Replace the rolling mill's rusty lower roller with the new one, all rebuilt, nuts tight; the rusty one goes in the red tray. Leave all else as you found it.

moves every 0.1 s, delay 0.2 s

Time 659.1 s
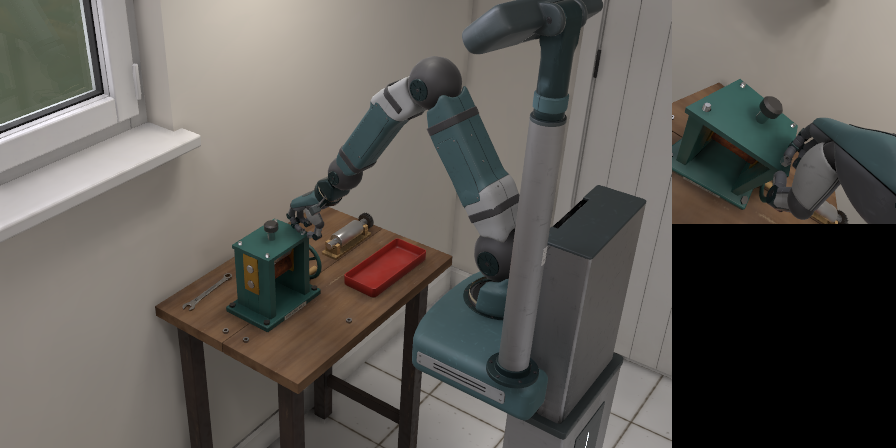C531 R479771683500600500430500571011t517530606i517568608m507544574e542651625

R496499494
R493499501500499500500i501494498
R492499508
R498501511500501500500i500501500
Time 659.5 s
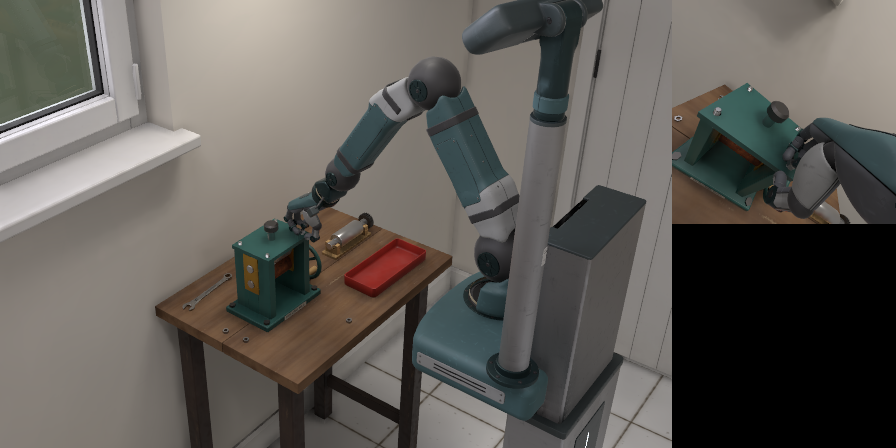C531 R478771681500600500428500570009t517530606i518563608m507544574e542651624

R505501510500503500500i499503501
R506501506
hold
hold
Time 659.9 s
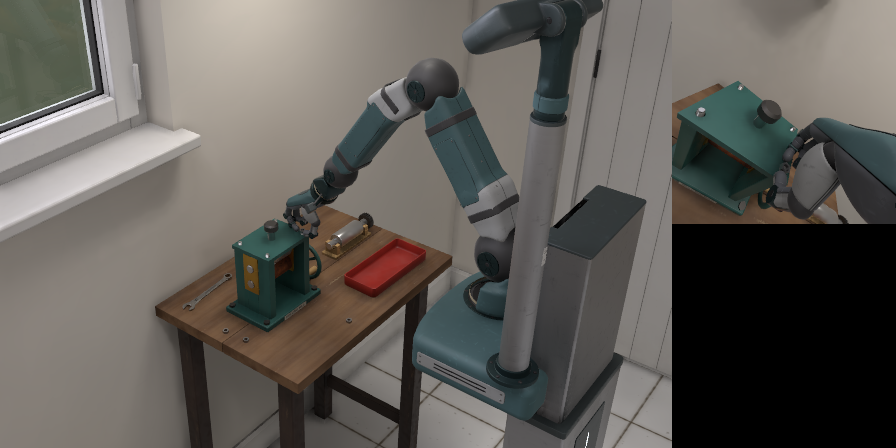C531 R478771685500600500430500571009t517530606i518563608m507544574e541652625

hold
R504499503500501500500
R507498505500502500500
R509498502
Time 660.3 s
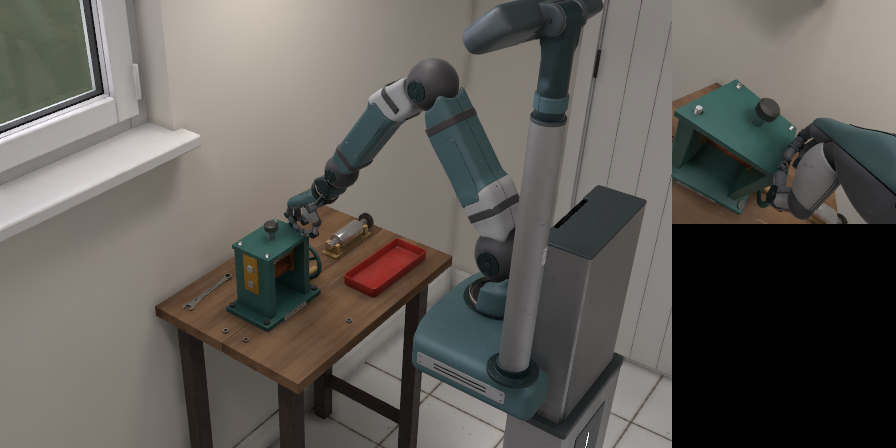C531 R478771685500600500430500571009t517530606i518564608m507544574e541652626

R509499497
R504500493
R499501491500499500500
R496502491500498500500
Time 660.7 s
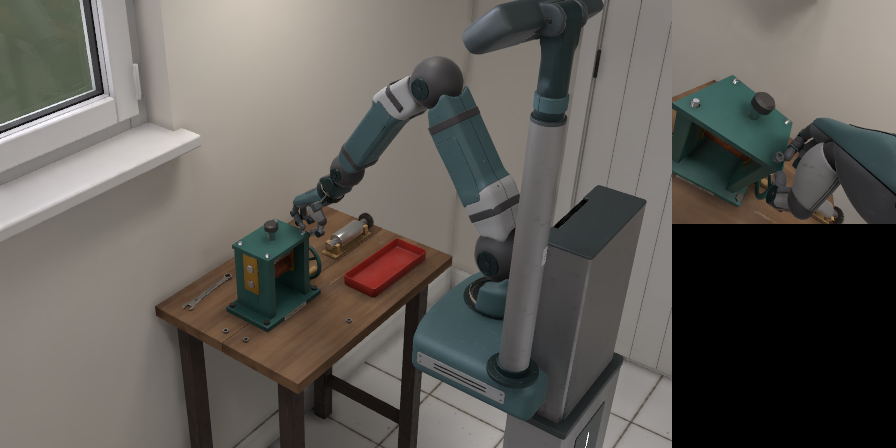C531 R481770685500600500431500573009t517530606i518564608m507544574e543651625

R495501491500498500500
R493500492500497499500i501496498
R492500494i501494498
R494500505500500500500i501493498
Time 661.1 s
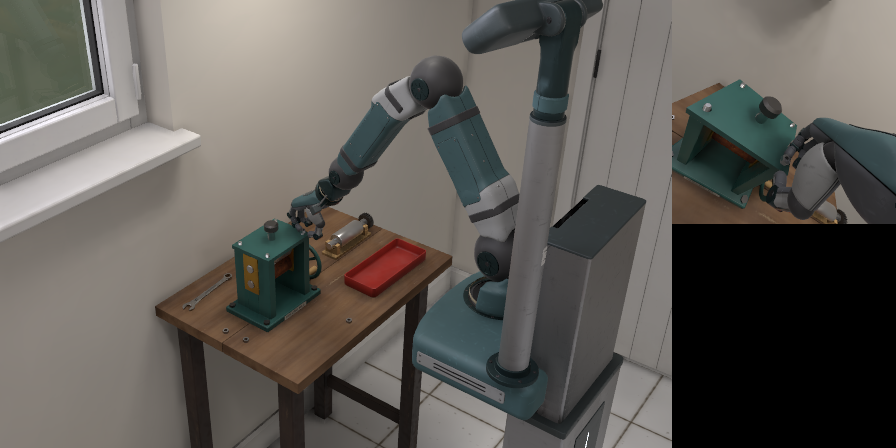C531 R480770683500600500430500571012t517530606i517569609m507544574e543651624

R499500514500502500500
R507500512500503500500
R513500503i500501500
R510500495
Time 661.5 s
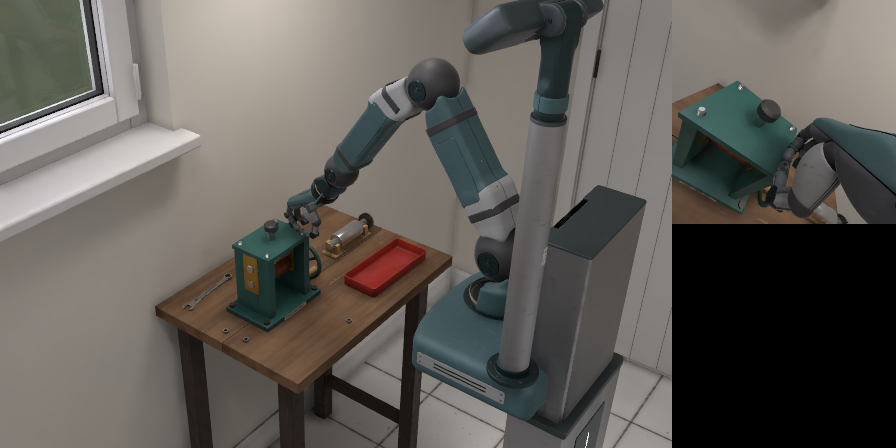C531 R478771685500600500430500571009t517530606i518563607m507544574e542652625

R502501492
R497502492500498500500i500500501
R495501491i500498500
R493500491500498500500i501496499
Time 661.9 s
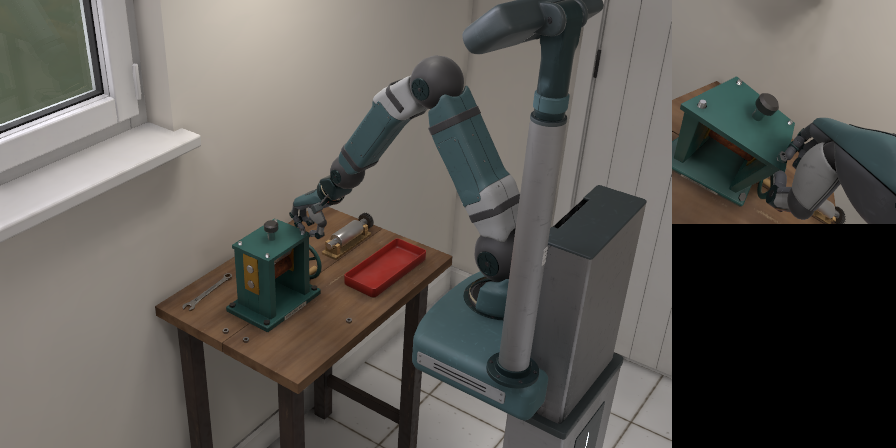C531 R481771684500600500431500572011t517530606i517567608m507544574e543651625

R491500493500498500500i501494498
R491500499500498500500i501493497
R492500506i501495498
R499500509500501500500i500499500
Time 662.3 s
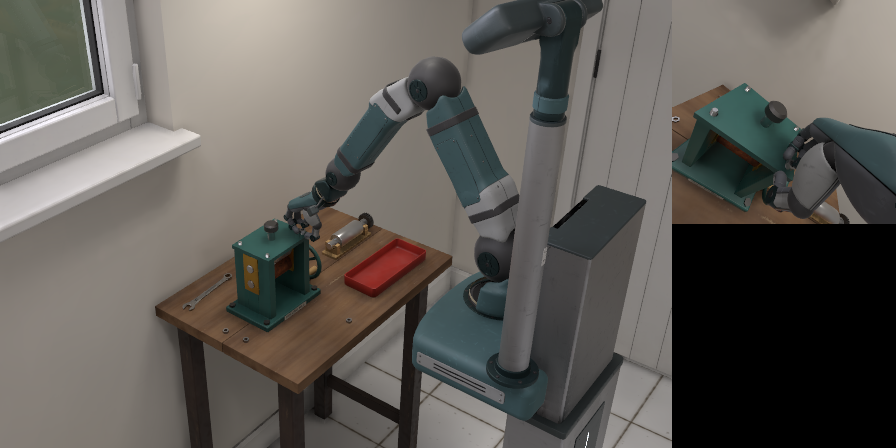C531 R478771681500600500429500570010t517530606i518565608m507544574e542651624

R505501510500502500500i500501501
R506501506
Ri500502500
hold
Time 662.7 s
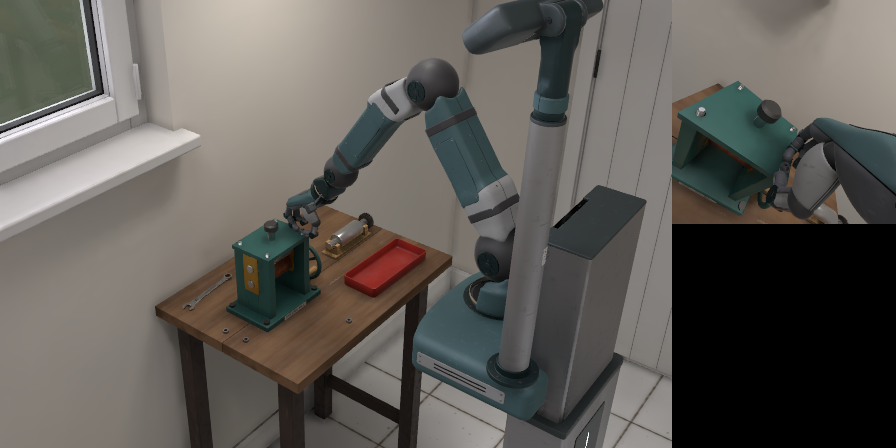C531 R478771685500600500430500571009t517530606i518563608m507544574e541652625

hold
R500500500498503502500
R500500500497507503500
R501500500495510505500
R501500500494512506500
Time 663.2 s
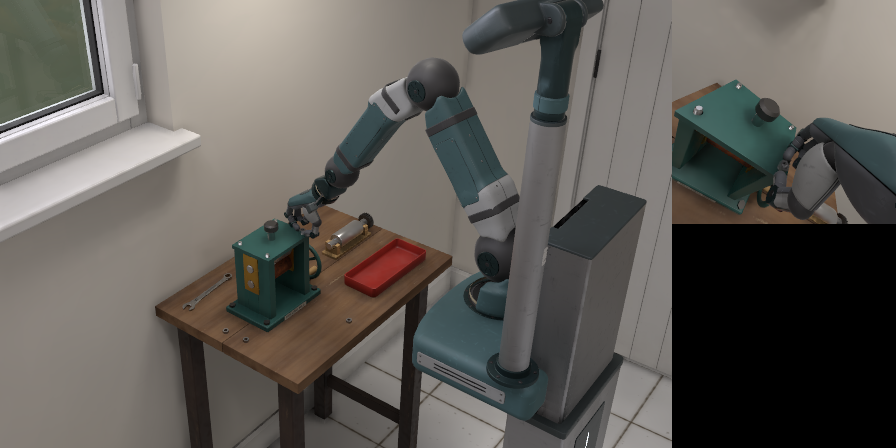C531 R478771685499600499431500572010t517530606i518565608m507544574e542652626

R500500501494513507500
R500500501493513507500
R501500500493514507500
R501500500493514507500
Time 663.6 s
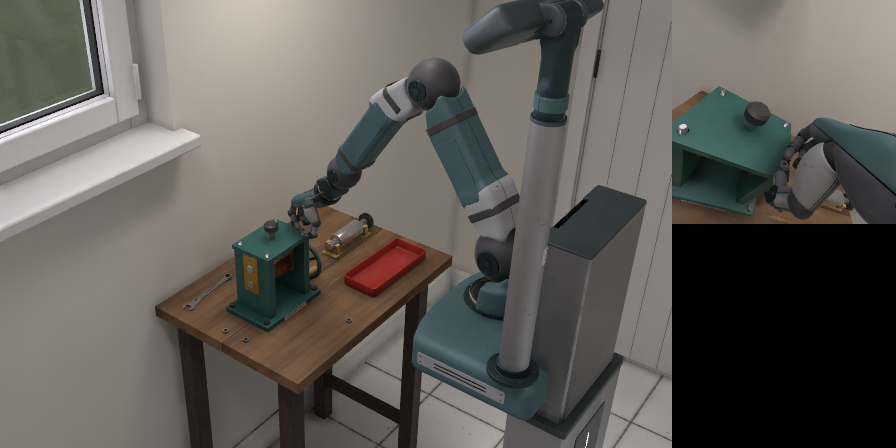C531 R478771685490599492444501583010t517530606i518565608m507544574e542652626

R501500500494513507500
R501501500494513507500
R501501500494513507500
R501500500494512506500
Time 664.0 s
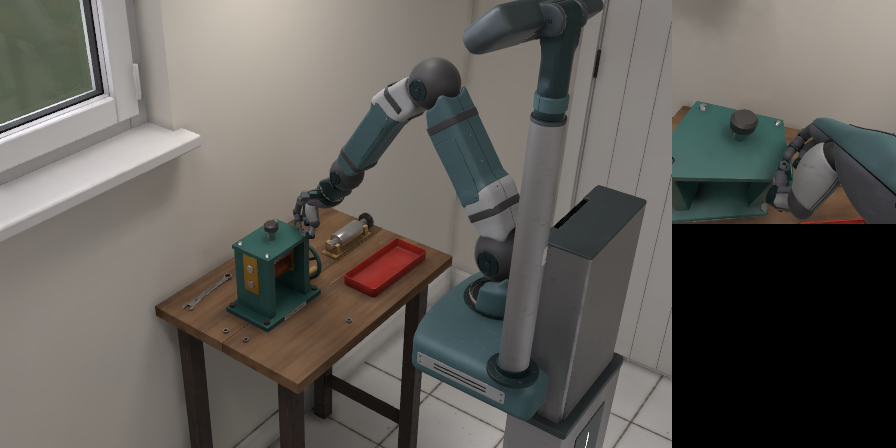C531 R477771685477596485462505592010t517530606i518565608m507544574e542652626

R500500500495510505500
R500501500496507504500
Ri499500501
hold
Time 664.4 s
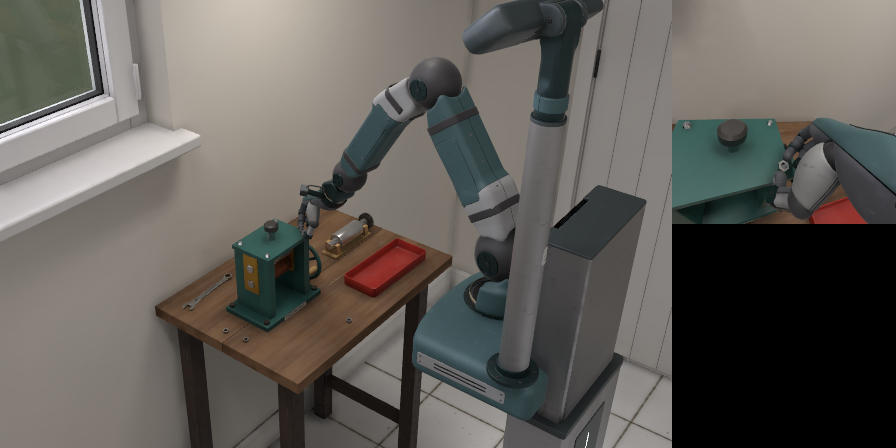C531 R477771685465592482478511597010t517530606i518565607m507544574e543652626

R500501499500500500500
hold
Rt500505500i500495501
hold
Ri501495500
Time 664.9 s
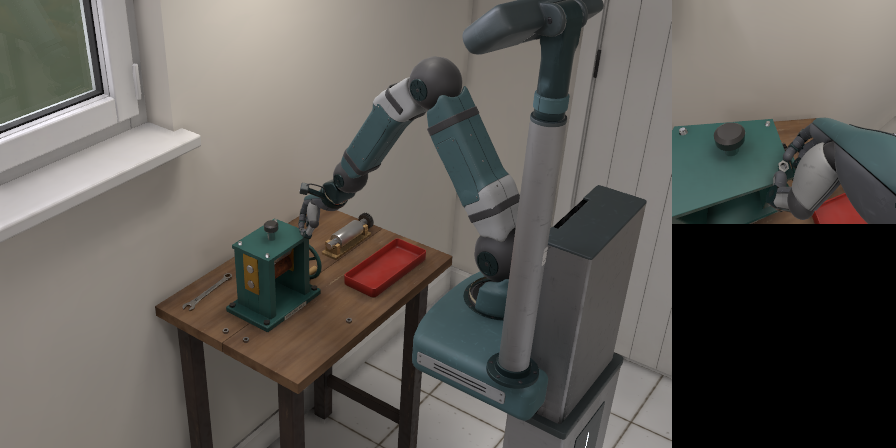C531 R477771685463591482481512597009t517530606i518564608m507544574e543652626

Rt501498500i501495500
Ri501495500
Rt501499499i500499499
Rt500503498i500498498m500500499
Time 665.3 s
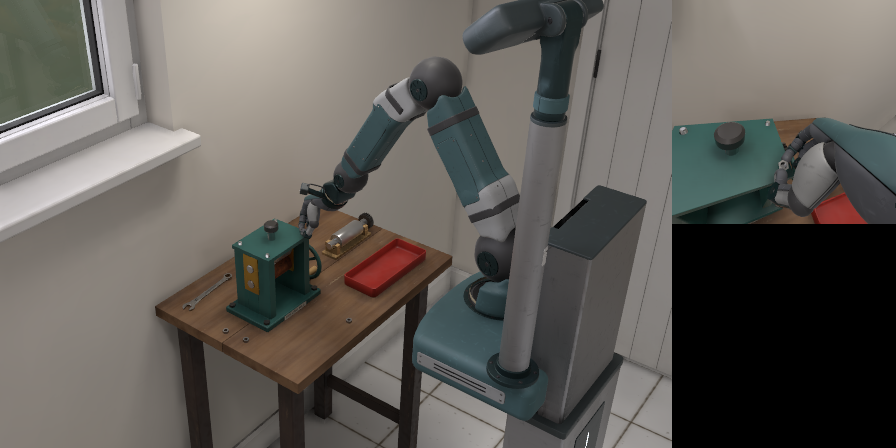C531 R477771684463591482481512597004t517533607i518559608m507544574e543652626

Rt500506497i500496497m500500497
Ri501495498
R500500500t500505499i501494498m500500497
Rt500504499i501495498m500500497
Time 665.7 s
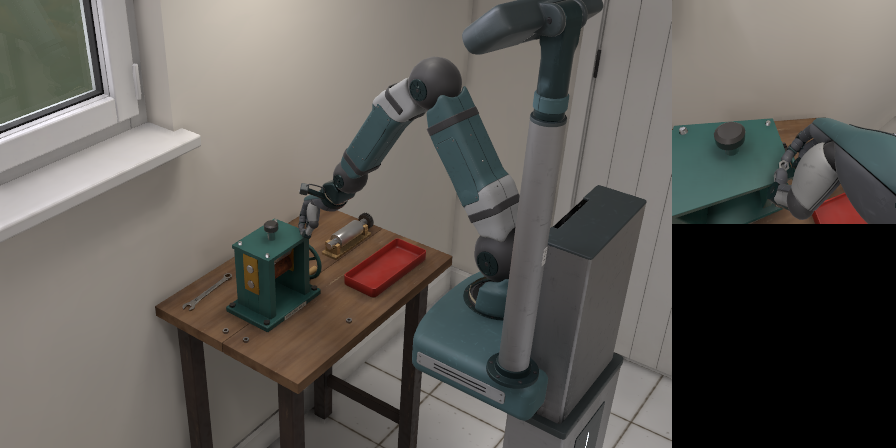C531 R477771684463591482481512597003t518533605i519558607m507544573e543652626

R500500500502497498500t500502500i500497499m500500497
R499500500503494497500t500501499m500500497
R499500500504492496500m500500497
R499500500504491495500
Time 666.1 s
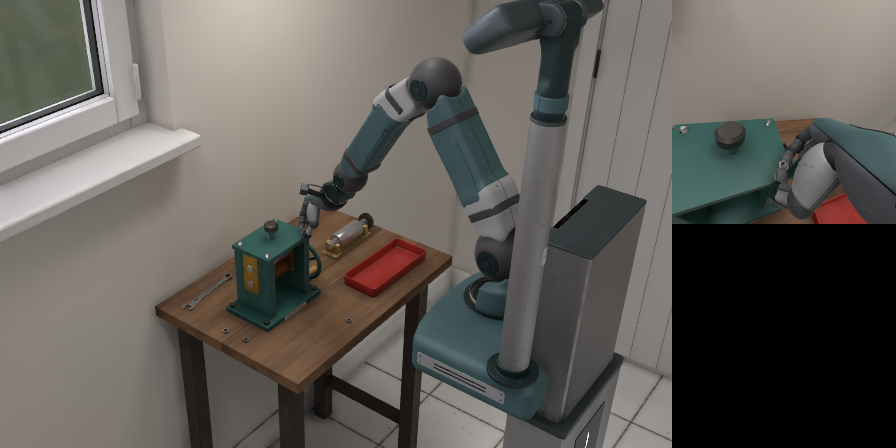C531 R477771684464592482479511597002t518534606i519557607m507544569e543652626

R499500500505490495500
R499500500505490495500
R500501500504491495500
R500501500504491495500
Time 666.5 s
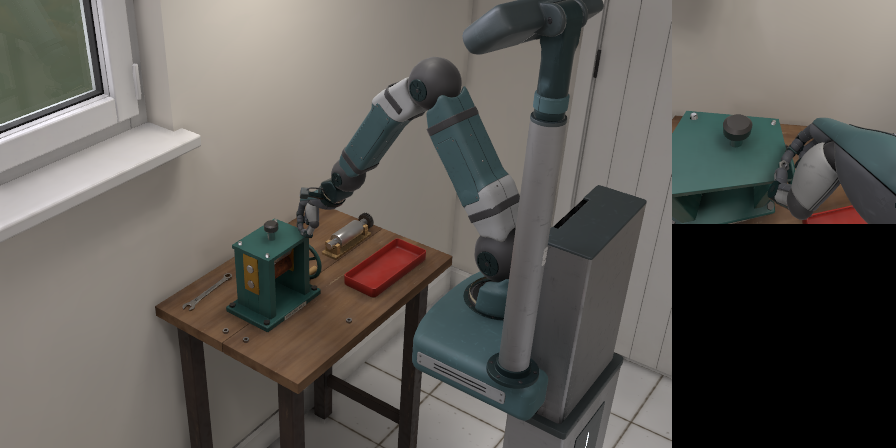C531 R477771685473595484467507594002t518534606i518558607m507544566e542652626

R499500500504492496500
R499500500503493496500
R500500500503494497500t500502499m500500499
R500500500503494497500t500501500
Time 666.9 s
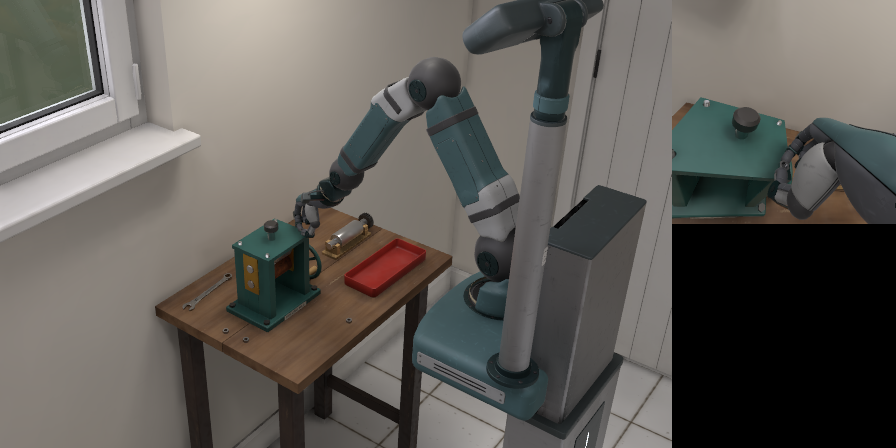C531 R477771685482597487455503589002t518534606i518558607m507544566e542652626

R499500500503494497500
R499500500503494497500
R500500500503495497500
R500500500502495497500m500500501
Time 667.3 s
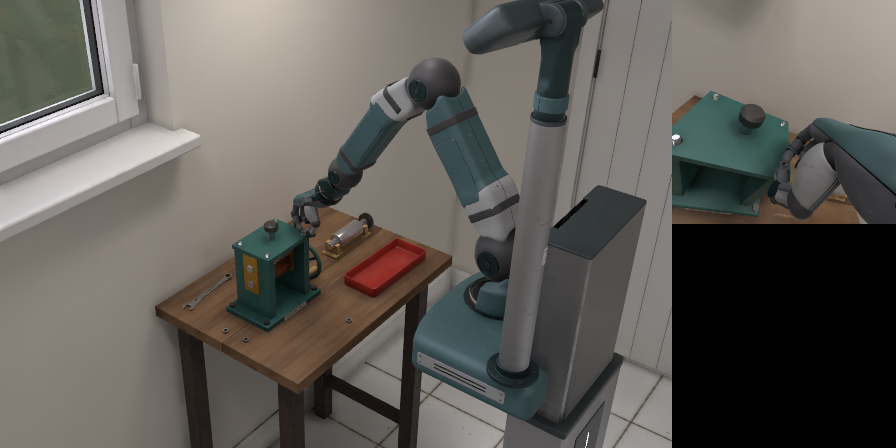C531 R478771685487599490447502585002t518534606i518558607m507544565e542652626

R500500500503495497500
R500500500503494497500
R500500500503494497500
R500498500503495497500
